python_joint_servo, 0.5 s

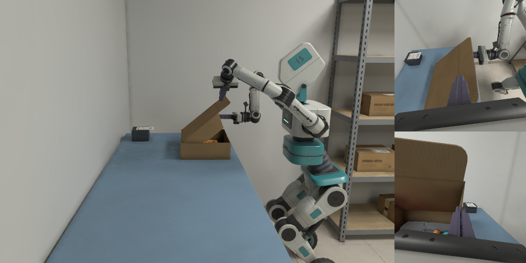R joints 136 20 -142 133 -164 88 143, 564 -146 183, 100 -4 1, -4 -100 -7, 2. L joints 130 28 -105 52 -28 87 -50, 544 91 332, 9 -71 -70, -99 -12 0, 0. Torso joints 198. Base. Camera 712 2005 611, -2 -97 -24, -100 2 0
right.servo_j([2.369, 0.346, -2.477, 2.328, -2.856, 1.538, 2.490])
right.gripper.move(0.002)
left.servo_j([2.265, 0.490, -1.826, 0.907, -0.482, 1.527, -0.875])
left.gripper.move(0.000)
torso.move(0.198)
base.move(0.000, 0.000, 0.000)

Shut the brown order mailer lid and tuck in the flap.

right.servo_j([2.365, 0.342, -2.478, 2.326, -2.861, 1.549, 2.494])
right.gripper.move(0.004)
left.servo_j([2.294, 0.349, -1.824, 0.973, -0.478, 1.357, -0.712])
left.gripper.move(0.004)
